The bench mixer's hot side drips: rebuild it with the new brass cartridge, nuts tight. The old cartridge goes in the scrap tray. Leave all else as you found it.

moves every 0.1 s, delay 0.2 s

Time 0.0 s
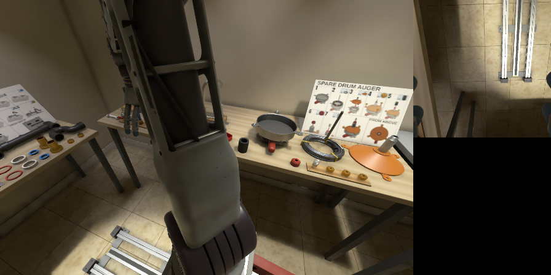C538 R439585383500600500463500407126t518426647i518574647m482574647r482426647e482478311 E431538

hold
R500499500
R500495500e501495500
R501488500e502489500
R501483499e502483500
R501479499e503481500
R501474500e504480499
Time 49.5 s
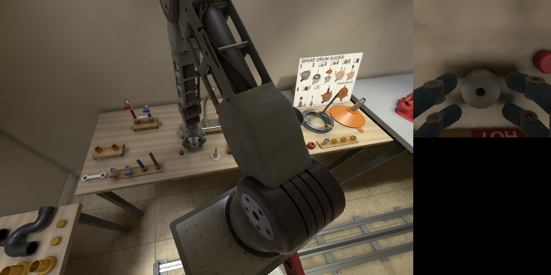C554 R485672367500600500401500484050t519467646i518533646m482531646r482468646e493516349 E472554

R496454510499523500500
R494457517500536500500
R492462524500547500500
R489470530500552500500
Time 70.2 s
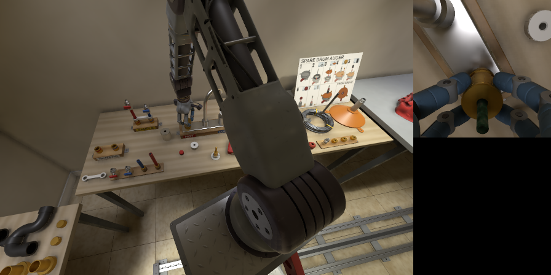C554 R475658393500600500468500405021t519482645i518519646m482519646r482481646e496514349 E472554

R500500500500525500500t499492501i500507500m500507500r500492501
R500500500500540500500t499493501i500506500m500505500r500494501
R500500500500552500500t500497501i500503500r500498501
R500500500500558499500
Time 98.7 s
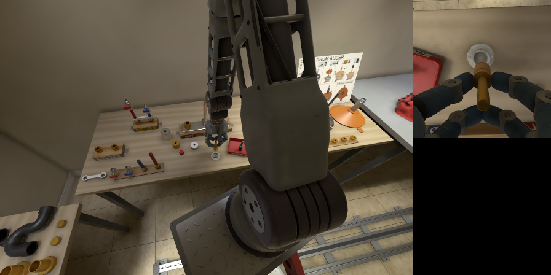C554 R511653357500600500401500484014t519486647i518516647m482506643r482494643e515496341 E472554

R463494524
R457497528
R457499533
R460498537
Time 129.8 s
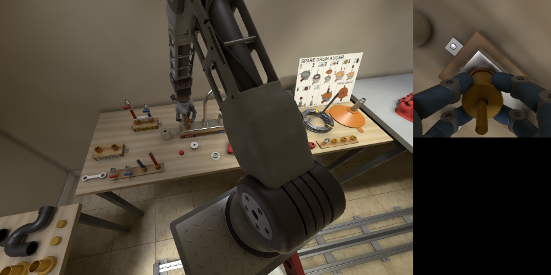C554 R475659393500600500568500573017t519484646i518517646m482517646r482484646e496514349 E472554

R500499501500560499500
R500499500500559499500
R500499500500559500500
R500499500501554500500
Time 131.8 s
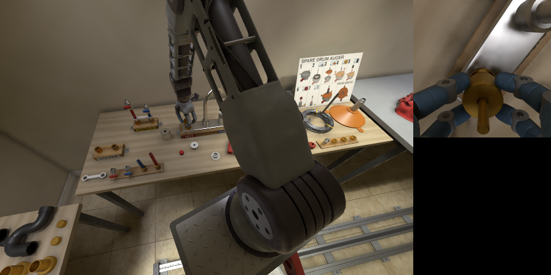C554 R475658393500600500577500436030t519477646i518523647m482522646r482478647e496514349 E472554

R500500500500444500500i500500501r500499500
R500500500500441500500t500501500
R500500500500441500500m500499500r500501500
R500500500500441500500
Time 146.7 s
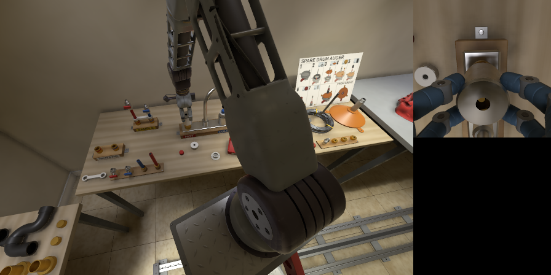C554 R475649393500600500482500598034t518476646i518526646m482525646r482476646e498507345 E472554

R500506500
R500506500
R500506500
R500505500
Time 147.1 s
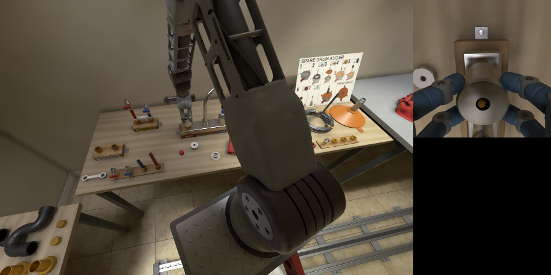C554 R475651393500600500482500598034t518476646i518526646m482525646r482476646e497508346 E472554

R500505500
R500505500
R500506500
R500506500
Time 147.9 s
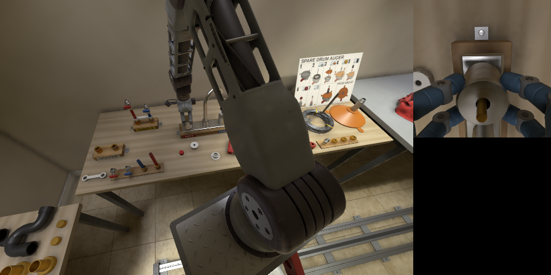C554 R475656393500600500482500598034t518476646i518526646m482525646r482476646e496512348 E472554

R500506500
R500505500t500512496i501481493m501481494r501518494
R500503500
R500500500
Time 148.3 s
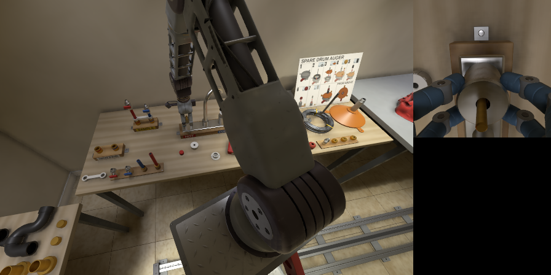C554 R475658393500600501482500598034t518476646i518526646m482525646r482476646e496513349 E472554

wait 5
Rt499510498i501485496m501485496r501515496
Rt500504499i500494499m500494499r500506499
Rt500499500i500501500m500501500r500499500
R500500500499499500500
Rt500499500
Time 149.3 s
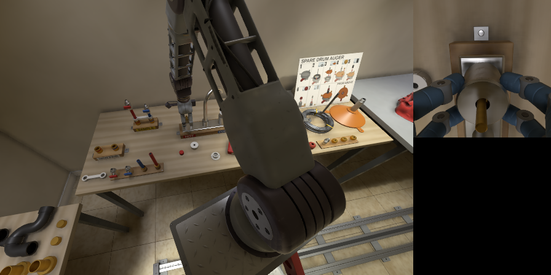C554 R475658393500600500482500598034t519475646i518526646m482525646r482476646e496514349 E472554

R500499500500499500500i500501500m500501500r500499500
R500488500t500498500i500502500m500502500r500498500
R500474500t500497500i500503500m500503500r500497500
R500462500m500503500
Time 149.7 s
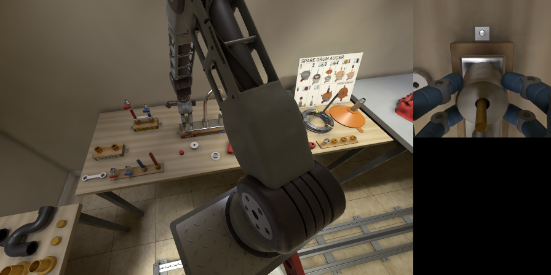C554 R475658393500600500481500598038t519474646i518528646m482527646r482474646e496514349 E472554

R500459498500498500500t500498500m500502500r500497500
R502466492500489500500
R505477485500478500500t500499500
R510490475499464500500
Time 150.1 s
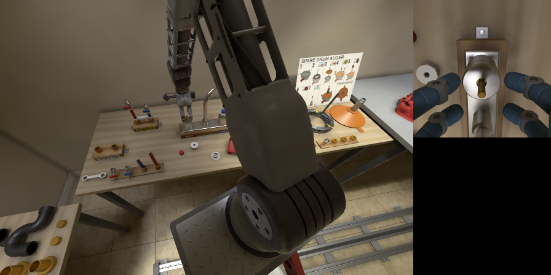C554 R475644393500600500480500598044t519471646i518530646m482530646r482471646e499504343 E472554

R513501466499453500500
R513513463500448500500t500499500i500500501
R512522465500447500500
R511531470500447500500
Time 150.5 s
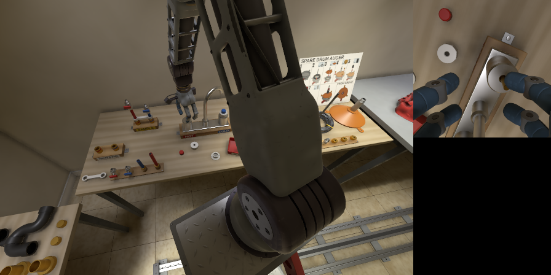C554 R479639383500600500436500577045t519470646i518531646m482530646r482470646e501496336 E472554

R509537476500448500500
R506543482500457500500
R504545489500469500500
R502540495500483500500
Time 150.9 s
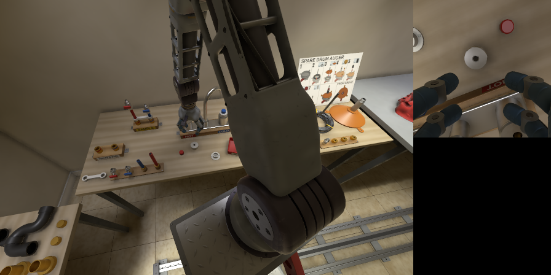C554 R483651370500600500401500512046t519469646i518531647m482530646r482470646e499500338 E472554

R501531498
R500517499
R500506500
hold
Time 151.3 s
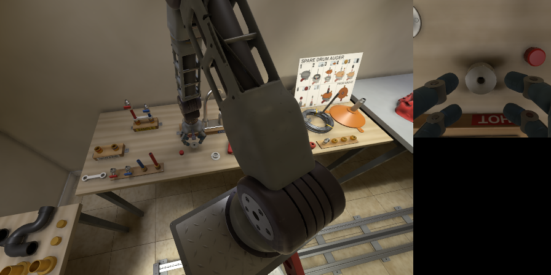C554 R485667367500600500402500482046t519469646i518531647m482530646r482470646e494512347 E472554

hold
R501510500i500498500m500499500r500501500
R502519500t500504499i500493498m500494499r500507499
R501522500t500501500i500499500m500499500r500501500
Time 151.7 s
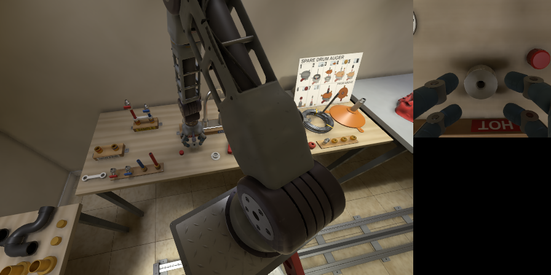C554 R485669367500600500402500482046t519469646i518531647m482530646r482470646e494513348 E472554

R500517499t500503499i500496499m500496499r500504499
R500510500t500500501i500502501m500502501r500498501
hold
hold
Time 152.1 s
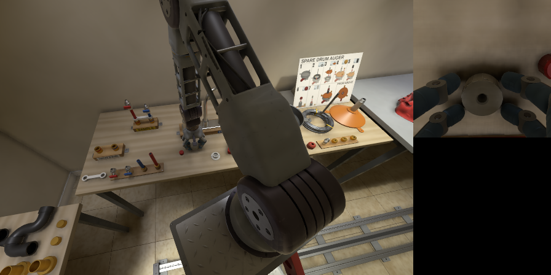C554 R485677367500600500402500482039t519471646i518527646m482527646r482473646e492520352 E472554

R500500500r500499500
Rt500502500i500498500m500498500r500502500
Rt500506500i500495500m500495500r500506500
R500500500500499499500
Rt500506500i500495500m500495500r500506500
Rt500506500i500495500m500495500r500506500
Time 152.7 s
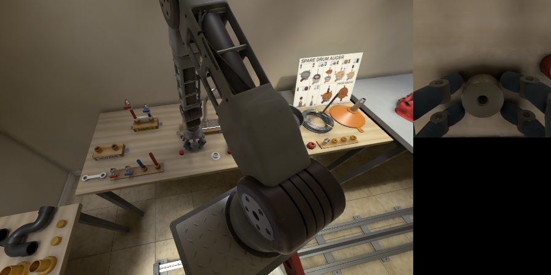C554 R485678367500600500402500482035t519475647i518526647m482526647r482474647e492521352 E472554

Rt500506500i500495500m500495500r500506500
R500500500500499500500t500506500i500495500m500495500r500506500
Rt500506500i500499500m500495500r500506500
Rt500502499i500496499m500497499r500504499
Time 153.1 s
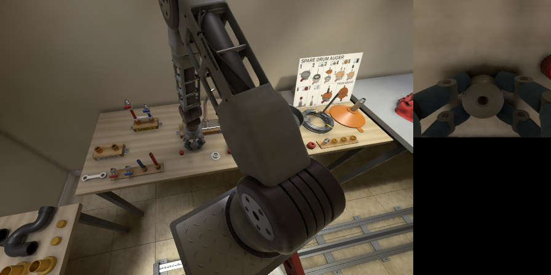C554 R485678367500600500402500481023t519482647i518521647m482521647r482480647e492521352 E472554

R500500500500499500500t500506497i500489496m500490496r500509496
R500498500t499509495i500482493m500484493r500515493
R500489500t499511495i500482493m500483493r500516493
R500477500i500484494m500484494
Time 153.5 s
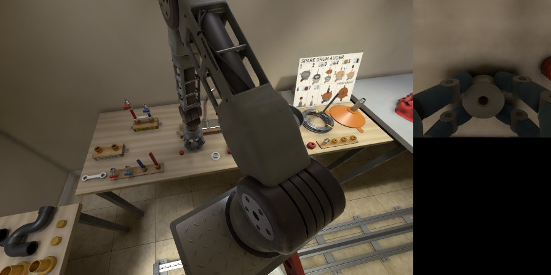C554 R485677367500600500402500480019t519484646i518519646m482519646r482483647e492521352 E472554

R500462500
R499452500499501500500
R498448505
R496450510
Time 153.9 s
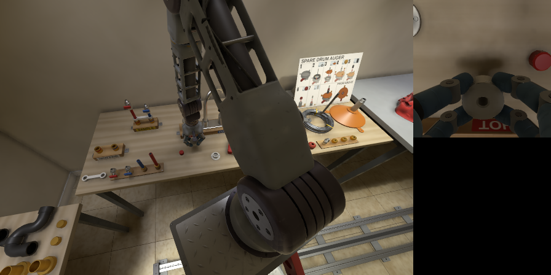C554 R485663367500600500402500480017t519484646i518518646m482518646r482484646e495508345 E472554

R493454518
R490460525500501500500
R488469533
R486478537
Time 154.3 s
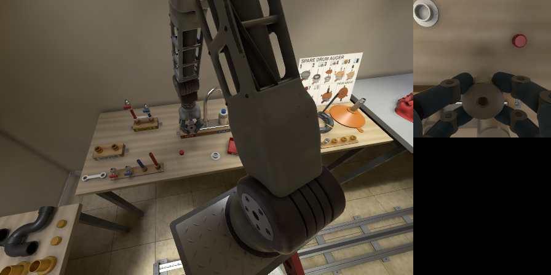C554 R483645372500600500402500481017t519484646i518518646m482518646r482484646e500497337 E472554

R486489538500501500500
R487499535
R491510526
R494517514
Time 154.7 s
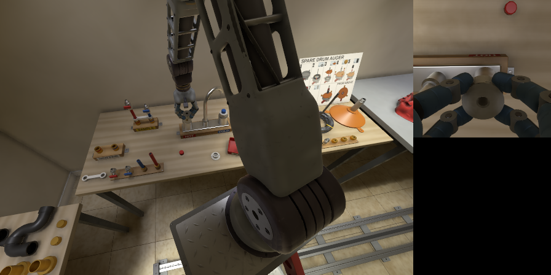C554 R477637388500600500402500482017t519484646i518518646m482518646r482484646e501497336 E472554

R498513505
R499504502
hold
R500500500
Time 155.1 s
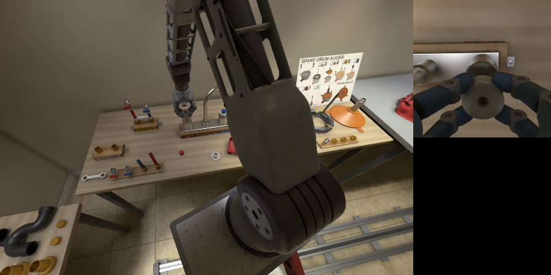C554 R475642393500600500402500482017t519484646i518518646m482518646r482484646e499503342 E472554

hold
R500502499
R501503499
R501504500
R500505500
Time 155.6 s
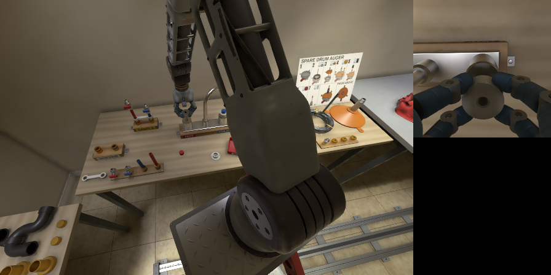C554 R475643393500600500402500482017t519484646i518518646m482518646r482484646e499503342 E472554

R500506500
R500505500
R500505500
R500506500
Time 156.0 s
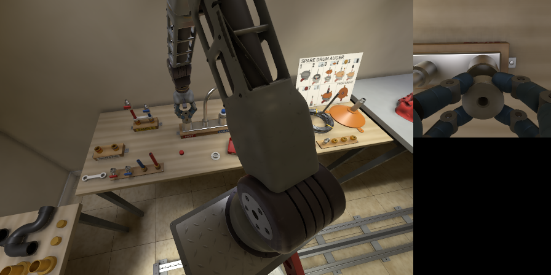C554 R475645393500600500402500482017t519484646i518518646m482518646r482484646e499504343 E472554

R500506500
R500505500
R500505500
R500506500
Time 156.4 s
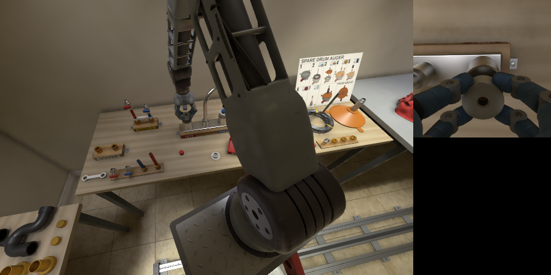C554 R475647393500600500402500482017t519484646i518518646m482518646r482484646e498506344 E472554

R500506500
R500505500
R500505500
R500506500
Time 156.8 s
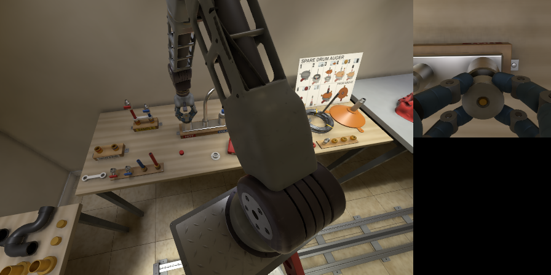C554 R475650393500600500402500482017t519484646i518518646m482518646r482484646e498508345 E472554

R500506500
R500505500
R500503500
R500500500
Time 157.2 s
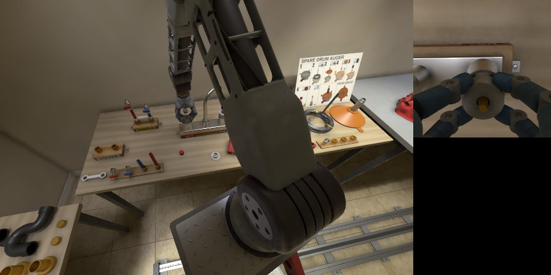C554 R475652393500600500402500482017t519484646i518518646m482518646r482484646e497509346 E472554

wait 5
Rt500507497i500489496m500489496r500510496
Rt500502499i500497499m500497499r500503499
R500500500500499500500t500499500i500501500m500501500r500499500
hold
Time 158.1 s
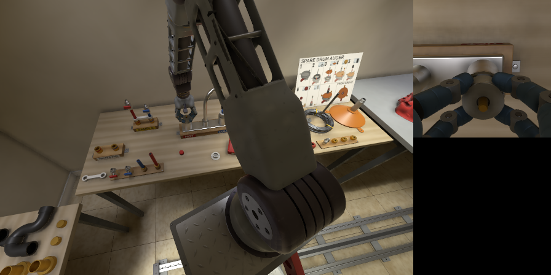C554 R475652393500600500402500482017t519484646i518518646m482518646r482484646e497509346 E472554

Rt500499500i500501500m500501500
R500498500m500501500r500499500
R500486500t500497500i500503500m500503500r500497500
R499472499t499492500i500507500m500507500r500492500
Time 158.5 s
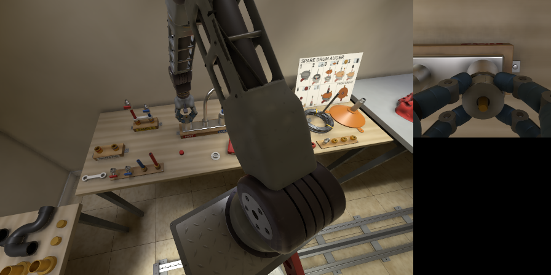C554 R475652393500600500402500481021t519483646i518520646m482520646r482482646e497509346 E472554

R498467495t499491500i500508500m500507500r500491500
R496471488500499500500t499494500i500504500m500504500r500494500
R492484475500496500500m500501500r500498500
R488499463500493500500
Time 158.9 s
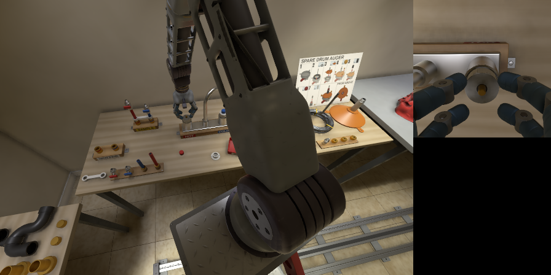C554 R475641392500600500402500481036t518475646i518526646m482526646r482475646e499501340 E472554

R486514456499488500500
R487523453499485500500
R489532456500484500500
R491536462500484500500
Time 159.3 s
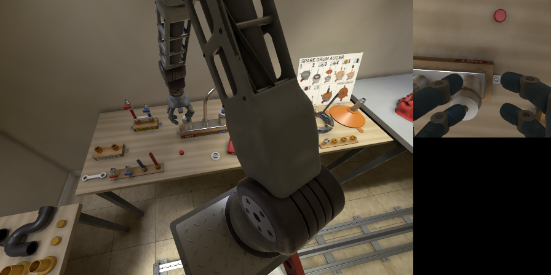C554 R470641379500600500404500471037t518474646i518527646m482527646r482474646e496498334 E472554

R493540473500486500500
R495542482500490500500
R497541491500495500500
R499534497
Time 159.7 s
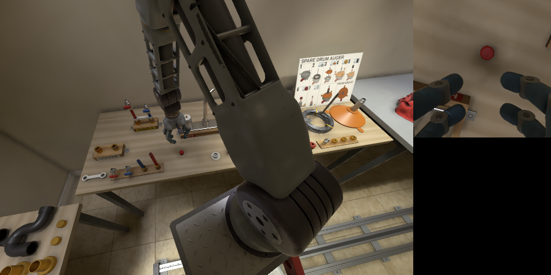C554 R466658362500600500414500449037t518474646i518527646m482527646r482474646e483507336 E472554

R500520500
R500507500
hold
R500500500
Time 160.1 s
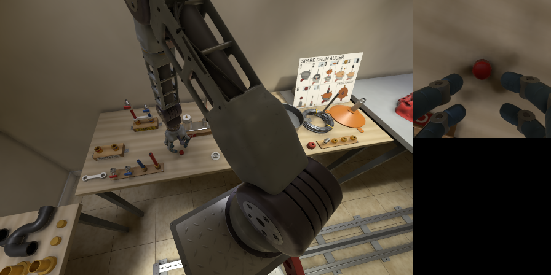C554 R466669360500600500415500447037t518474646i518527646m482527646r482474646e480515340 E472554

R500501500i500499500r500501500
R500509500t500501500i500497500m500498500r500503500
R500517500t500505499i500492498m500492498r500508498
R500520500t500501500i500499500m500499500r500501500
R500516500t500503500i500495499m500495499r500505499
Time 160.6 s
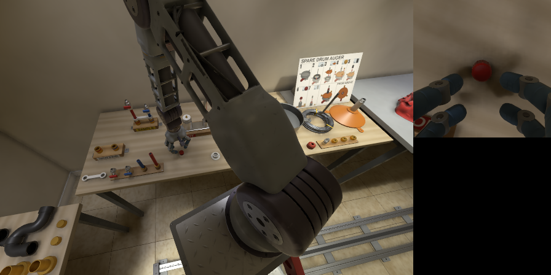C554 R466672360500600500415500447035t518474646i518525646m482526646r482475646e479516341 E472554

R500510499t500498501i500503501m500503501r500496501
hold
Rm500503501
hold
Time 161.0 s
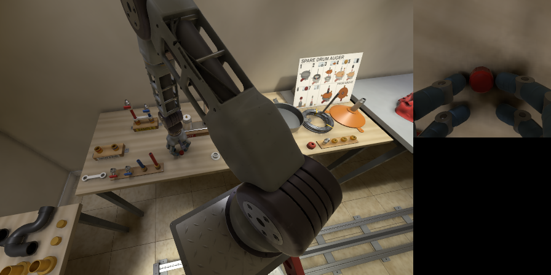C554 R466678360500600500415500447030t518476646i518522646m482523646r482478646e477522343 E472554

Rt500501500i500499500m500499500r500501500
R501500501t500505500i500495500m500496500r500505500
R501500501500499500500t500508500i500492500m500492500r500509500
Rt500511500i500489500m500489500r500511500
Rt500502499i500497499m500497499r500503499
Rt500504498i500493497m500494498r500506498
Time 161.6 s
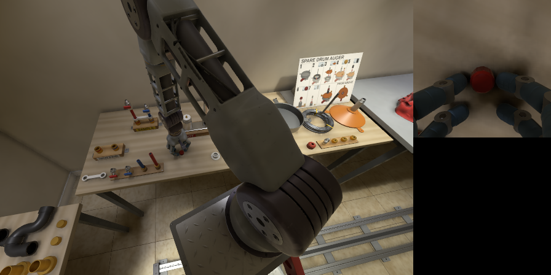C554 R466678360500600500416500446026t518479646i518521646m482522646r482479646e477522343 E472554

R500500500499499500500t500508496i500487494m500491495r500509495
Rt500510497i500486495m500489496r500511496
R500498500500499500500t500510497m500491497r500509497
R500490500t500510497i500486496
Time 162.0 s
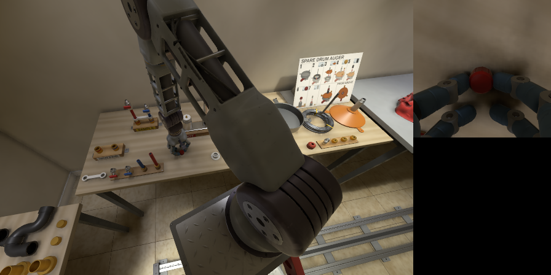C554 R466678360500600500416500446019t518482646i518517646m482513644r482487644e478522344 E472554

R500478500
R500465500
R500457501500499500500
R501455504500495500500
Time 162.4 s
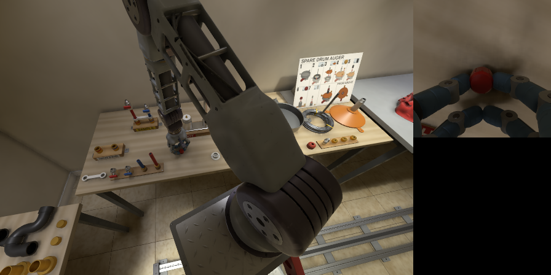C554 R466672360500600500416500445018t518483646i518517646m482507642r482494642e480515340 E472554

R501457509500490500500
R501462516500484500500
R502466523499480500500
R504469531499478500500
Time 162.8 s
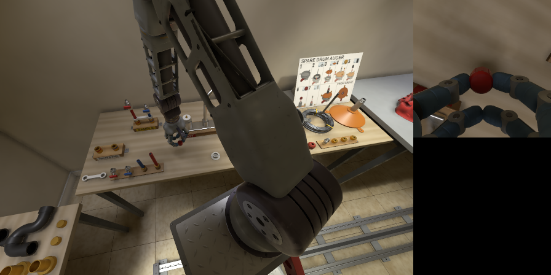C554 R466655362500600500421500439018t518483646i518517646m482507642r482494642e486504334 E472554

R505471537500477499500
R506478542500477499500
R507485543500478500500
R507494541500482500500
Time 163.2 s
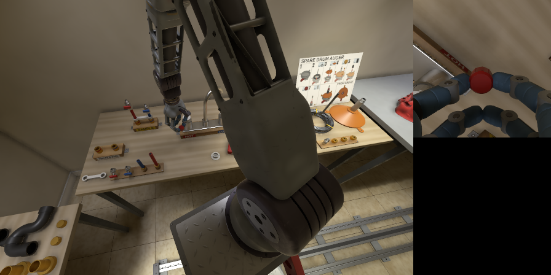C554 R467641374500600500443500418018t518483646i518517646m482507642r482494642e493497333 E472554

R505501534500486500500
R503511524
R502516513501498500500
R501512505
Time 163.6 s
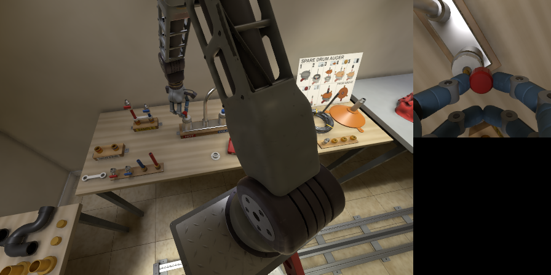C554 R470638391500600499467499405018t518483646i518517646m482507642r482494642e497501339 E472554

hold
R500500500
hold
R500501500
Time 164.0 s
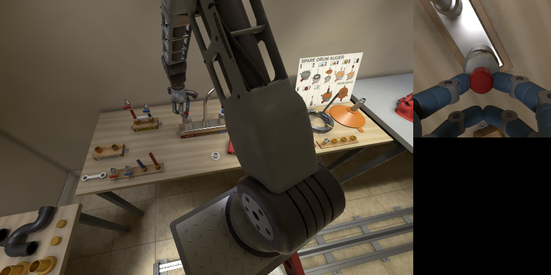C554 R471642395500600500469500405018t518483646i518517646m482507642r482494642e497505342 E472554

R500502500
R500503499
R499504499
R499505500
R500506500
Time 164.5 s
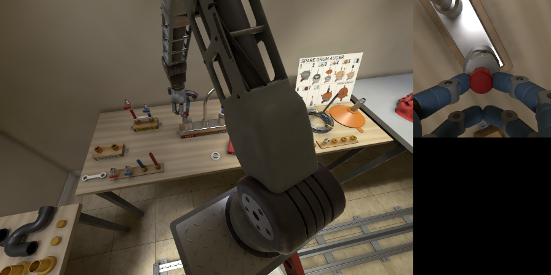C554 R471643395500600500469500405018t518483646i518517646m482507642r482494642e497505342 E472554

R501506500
R500505500
R500505501
R500503500
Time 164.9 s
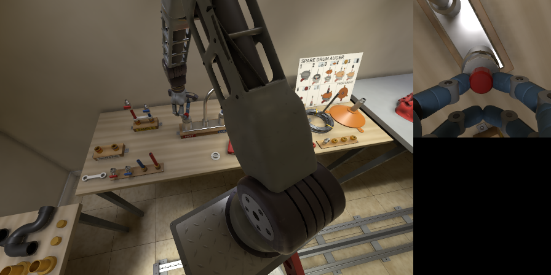C554 R471646394500600500469500405018t518483646i518517646m482507642r482494642e496507343 E472554

hold
R500500500
hold
hold
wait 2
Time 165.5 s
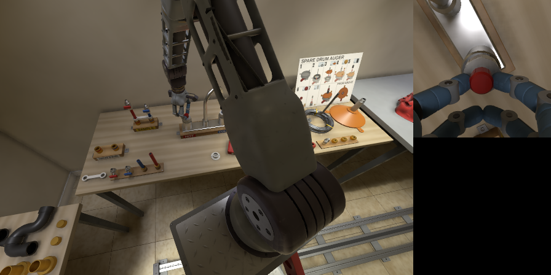C554 R471646395500600500469500405018t518483646i518517646m482507642r482494642e496507344 E472554

hold
R501501501500512500500t501511496i500483493m500495498r500505498
R502501503500526500500t501514494i500480491m500492496r500508496
R503501505500541500500
R505501506500552500500t500516494i500479491m500490496r500510496
R507501505500558500500
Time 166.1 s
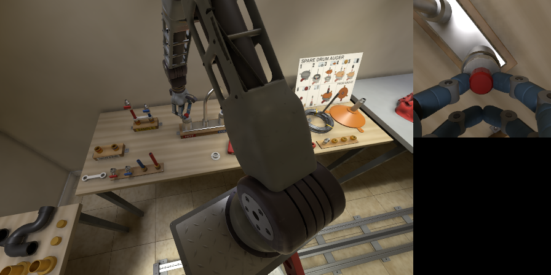C554 R471647396500600500447500415017t518483646i518516646m482506642r482494642e496507344 E472554

R509501504500560500500
R509501502500560500500
R509501500500559500500
R509501497501559500500
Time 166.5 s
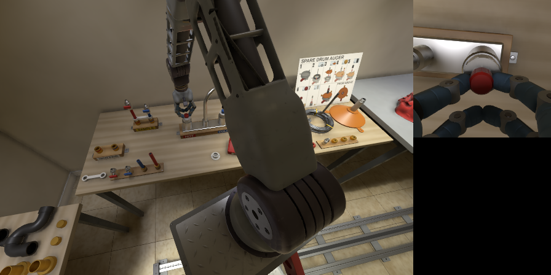C554 R475647398500600500400500494017t518484646i518516646m482506643r482495643e498508346 E472554

R508501496501560500500
R507501494500560500500
R506501493500560500500
R504501491500560500500
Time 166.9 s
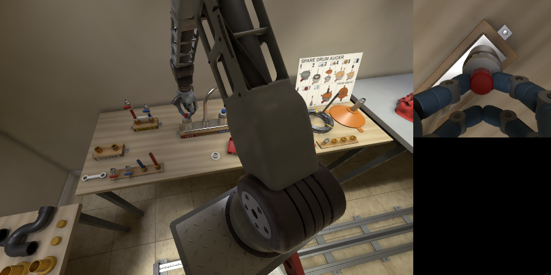C554 R478647397500600500423500564017t518484646i518516646m482506643r482495643e500507346 E472554

R502501490501559500500
R500501490501559500500
R498501490500560500500
R496501491500560500500
